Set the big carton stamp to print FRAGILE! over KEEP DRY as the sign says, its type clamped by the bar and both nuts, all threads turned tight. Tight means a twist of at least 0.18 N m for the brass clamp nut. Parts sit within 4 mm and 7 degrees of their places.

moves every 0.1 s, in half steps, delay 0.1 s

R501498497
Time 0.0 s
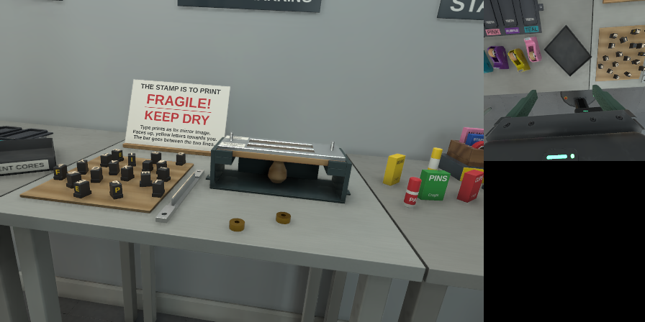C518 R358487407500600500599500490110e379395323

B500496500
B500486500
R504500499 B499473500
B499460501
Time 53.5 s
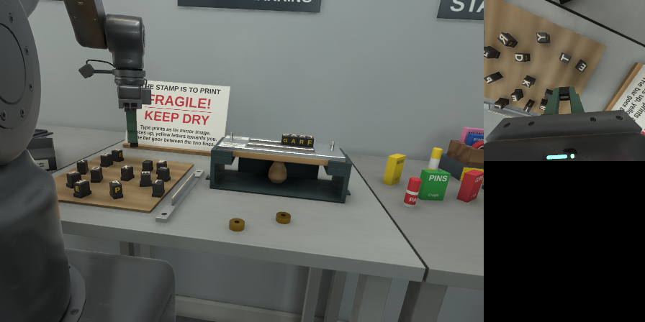C518 R436543423500600500469500595018e434417360

R605436486500516500500
R612440486500516500500
R614456485500518500500
R615472484499518498500
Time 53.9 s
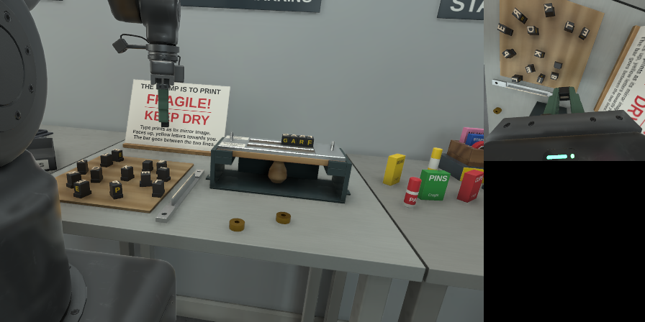C518 R457530421499600500480499598018e445410352

R615488484499518498500
R614496485499518498500
R614498485500518500500
R614498485500518500500
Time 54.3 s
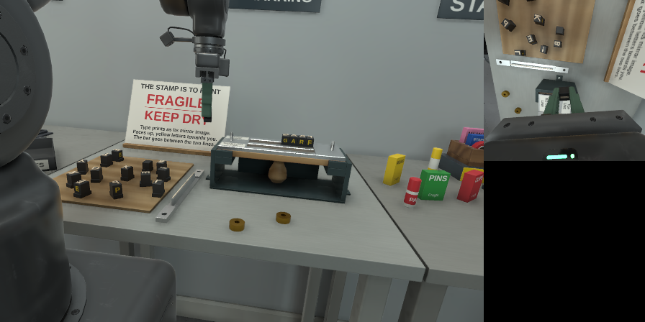C518 R482526418500600500494500600018e457410350

R614500485499518498500
R610500486499518498500
R595502487501514497500
R576508488501512497500
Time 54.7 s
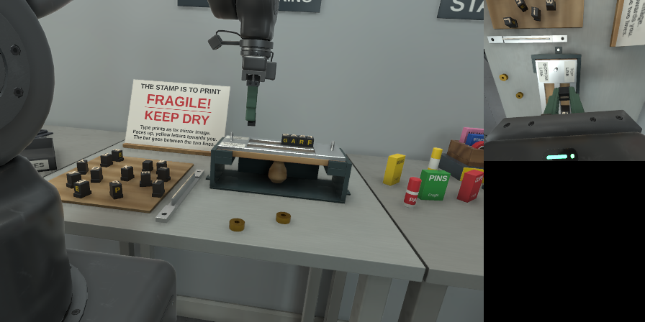C518 R506526415499600500507500600018e469412352

R548510491500508500500
R524510496500504500500
hold
R499500498
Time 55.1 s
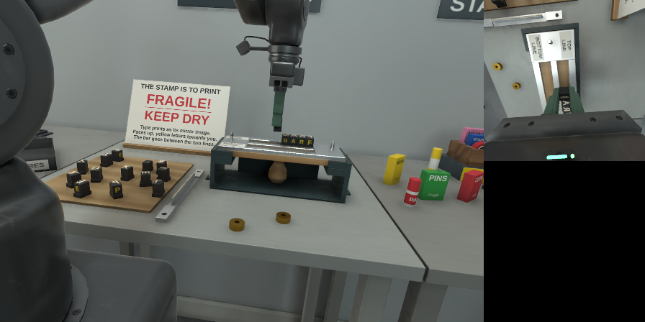C518 R518529414499600500513500599018e475415353

hold
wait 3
R496498499
hold
hold
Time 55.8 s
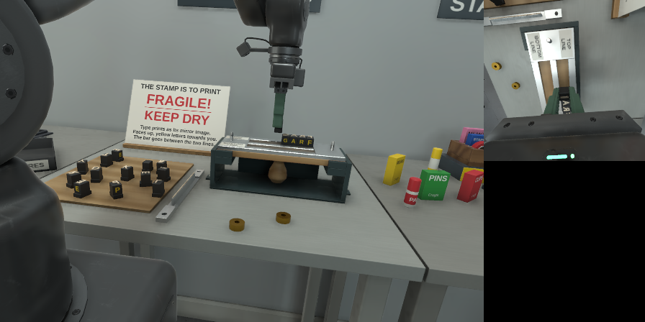C518 R518529414500600500513500599018e475415353

hold
R499504498
R499510496
R497518497
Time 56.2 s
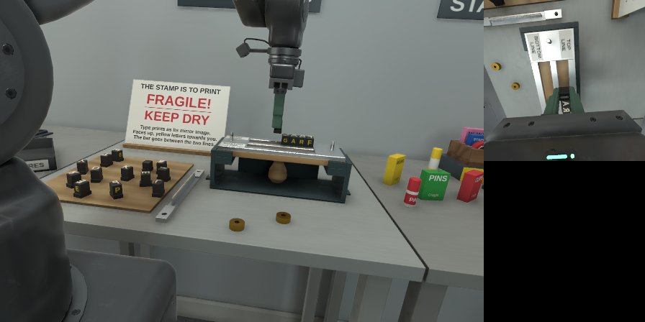C518 R518530414500600500513500599018e475415353

R497520499
R500522500
R499520498
R499516498
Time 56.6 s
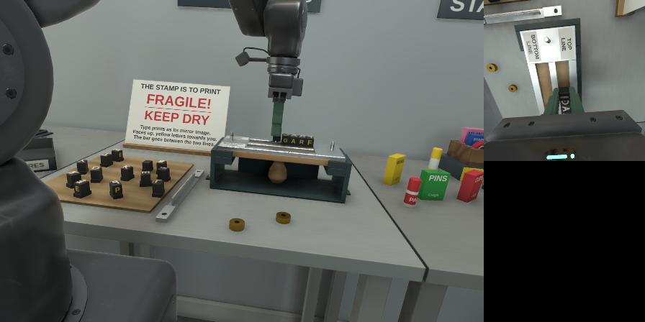C518 R518534414500600500513500599018e476417355

R499510498
R501508497
R501506497
hold
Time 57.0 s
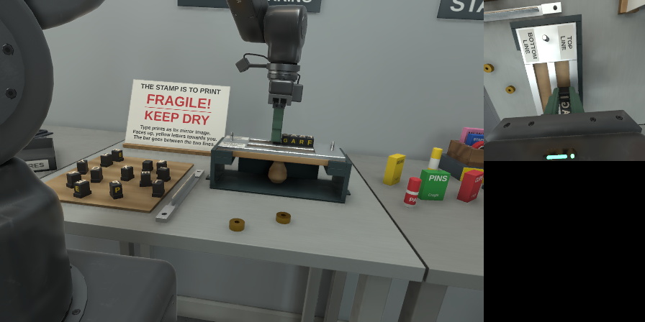C518 R519537414500600500513500599018e477418357

hold
R499500498500500500510
R499500498500500500509
hold
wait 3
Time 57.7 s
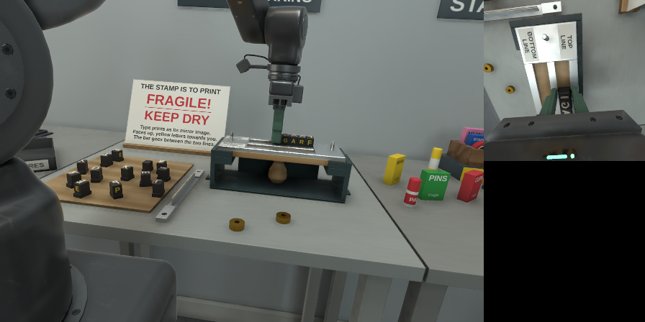C518 R519537414500600500513500599027e477419357

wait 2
R497488499
R497478499
R494464496
R489456493
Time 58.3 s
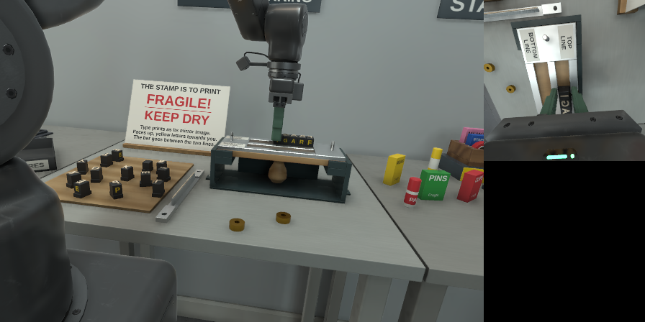C518 R519535414500600500513500599027e476418356

R471466483
R448484472500498500500
R425494461500496500500
R409496454500496500500
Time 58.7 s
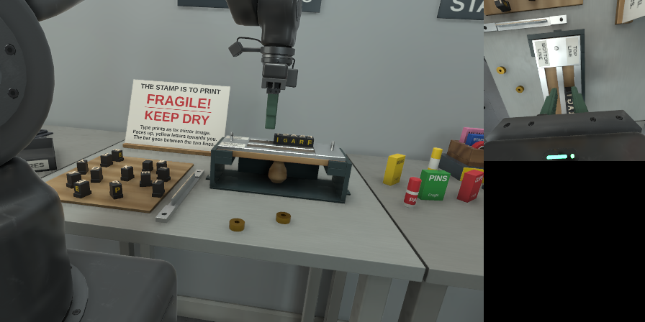C518 R513529410500600500513500599027e472412351

R401498448500496500500
R400500446500494500500
R400508446500494500500
R400522446500496500500
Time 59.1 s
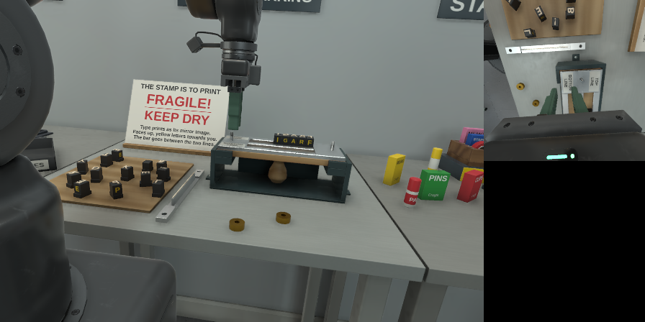C518 R492529400500600500509500600027e461405342

R403548447498496501500
R405570449498494501500
R416578455
R433572462501496502500
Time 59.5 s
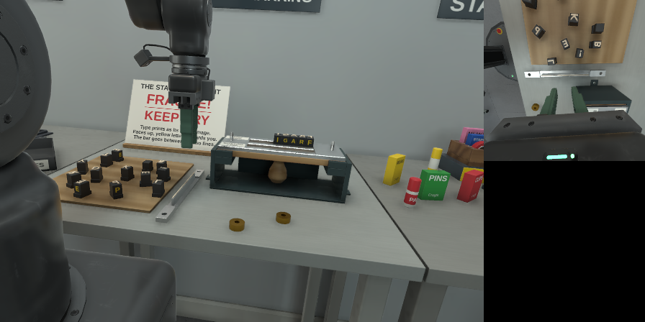C518 R471539389501600500506500600027e452404341

R458550477
R479528488
R494510494
hold
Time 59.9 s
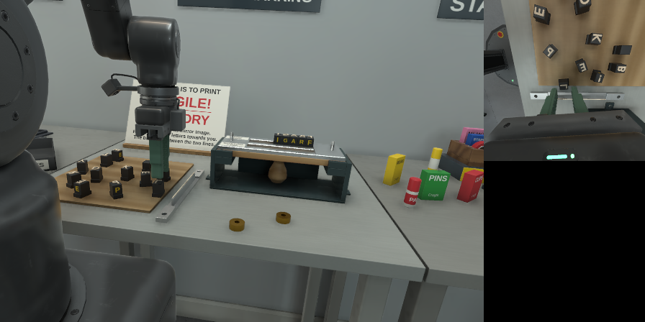C518 R461550384500600500504500600027e446408348

hold
hold
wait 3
R502500499
hold
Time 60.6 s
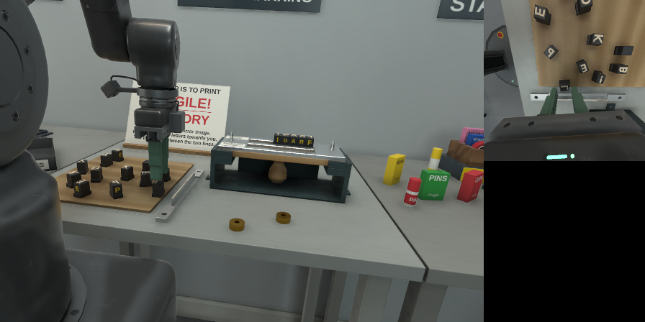C518 R461551383500600500504500600027e446408348

hold
hold
R499508498
R499516498
R499522498
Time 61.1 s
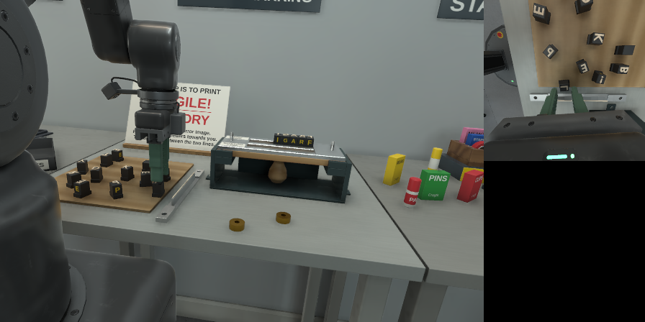C518 R461552383500600500504500600027e447408349

R502524499
R501522497
R499516498
R499508498
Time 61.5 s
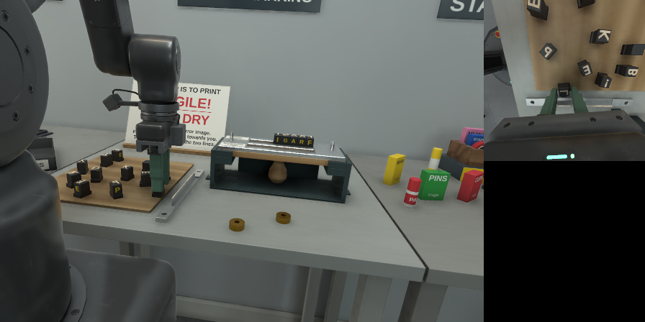C518 R461557384500600500504500600027e446411354

hold
hold
R499498498500500500484
hold
hold
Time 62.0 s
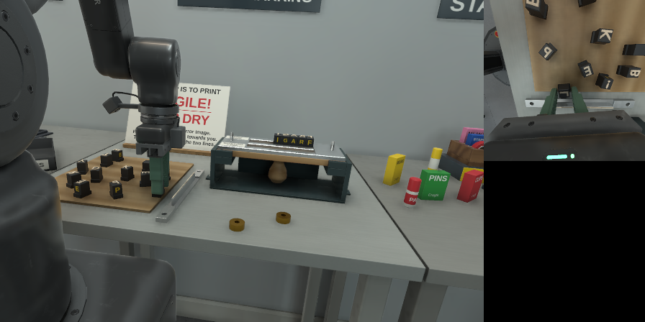C518 R461558384500600500504500600027e446412355

hold
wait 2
R502488499500500500504
R502474499
R499448498
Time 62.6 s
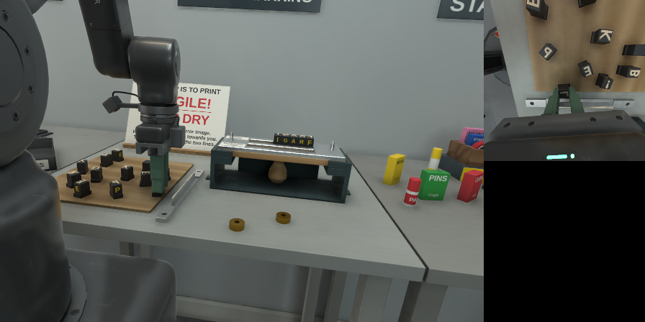C518 R461557384500600500504500600018e446412354

R500426500502502499500
R507414502502514499500
R517412507500528500500
R529416517498550501500
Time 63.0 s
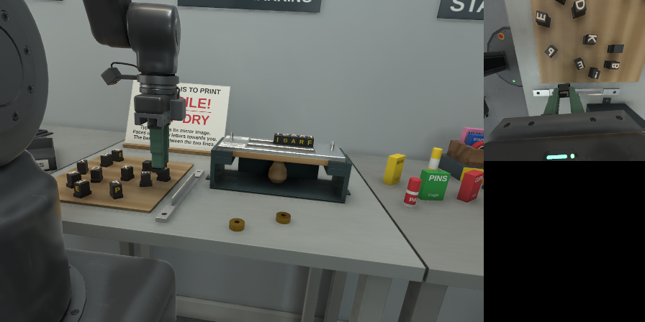C518 R462543384500600501508499600018e447403340

R540426522498568501500
R545452524500580500500
R545476526499584498500
R548492528499584498500
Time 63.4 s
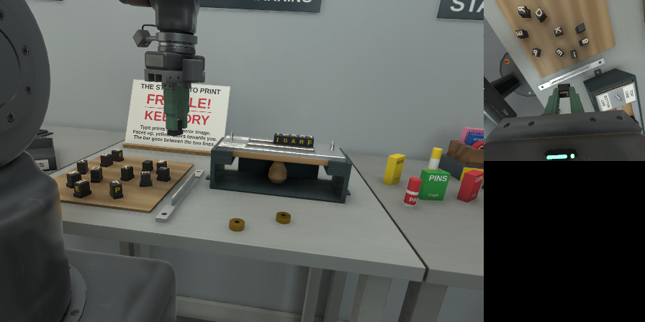C518 R470527388500600500552500585018e451399330

R548498528500584500500
R548500528500586500500
R548500528499586498500
R548500528501586497500
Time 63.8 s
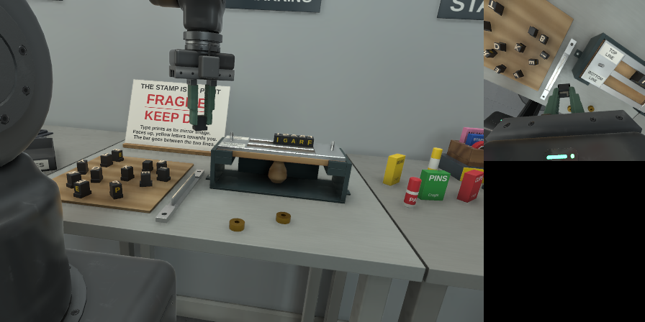C518 R480526395500600500593501537018e455401335

R547500526502586499500
R545498526500584500500
R545498526500584500500
R547500526499586498500
